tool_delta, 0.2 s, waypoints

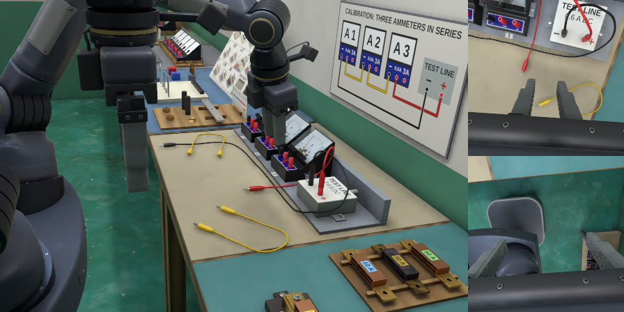R -105 196 440, 0 100 0, 28 0 -96, 110. L 89 310 814, 14 97 21, 42 14 -90, 30. Base. Camera 479, 1 40 91, 100 -3 0

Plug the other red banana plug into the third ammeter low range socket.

R500500500500500500500 L499466524497473512500 B500500500
